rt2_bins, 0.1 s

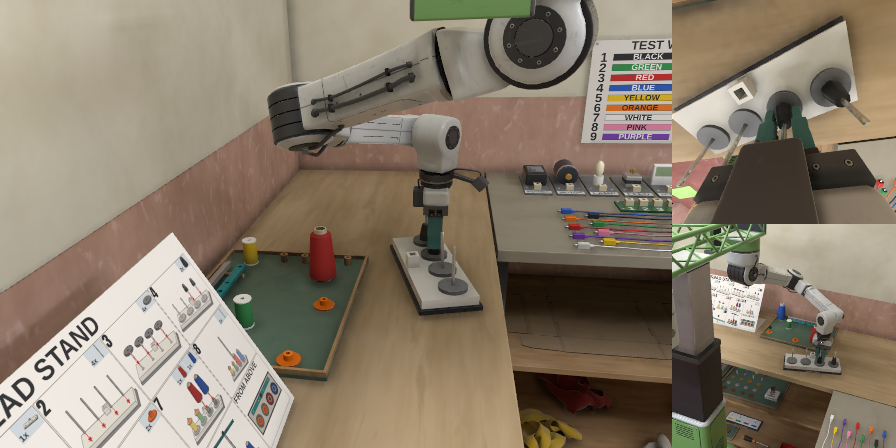R 456 -373 68, 0 0 -100, 3 -100 0, 23. Base. Camera 426 712 548, 20 -90 -38, -98 -20 -4

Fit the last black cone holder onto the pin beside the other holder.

0 128 128 128 128 128 128 132 128 128 128
